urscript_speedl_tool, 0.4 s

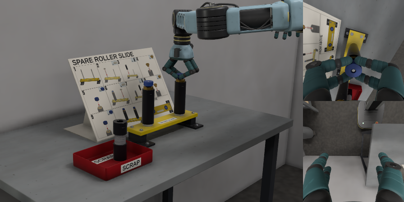R 586 207 1854, 0 100 0, -67 0 -74, 112, tips 19 -66 131, 19 66 131, -19 66 131, -19 -66 131. L 111 343 1528, 0 100 0, 88 0 -47, 3, tips 19 10 107, 19 -10 107, -19 -10 107, -19 10 107. Base. Camera 523, 0 27 96, 100 -2 0

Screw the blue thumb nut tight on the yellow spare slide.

speedl(in_tool([0.000, 0.000, 0.000, 0.00, 0.00, 0.00]), a=5) # right
rq_move(0) # right
set_thumb([0.000, 0.000, 0.000]) # right
set_index([0.000, 0.000, 0.000]) # right
set_middle([0.000, 0.000, 0.000]) # right
set_ring([0.000, 0.000, 0.000]) # right
speedl(in_tool([0.000, 0.000, 0.000, 0.00, 0.00, 1.23]), a=5) # left
rq_move(239) # left
set_thumb([0.000, 0.019, 0.006]) # left
set_index([0.000, -0.024, 0.011]) # left
set_middle([0.000, -0.024, 0.011]) # left
set_ring([0.000, 0.025, 0.010]) # left
set_base([0.000, 0.000, 0.000])
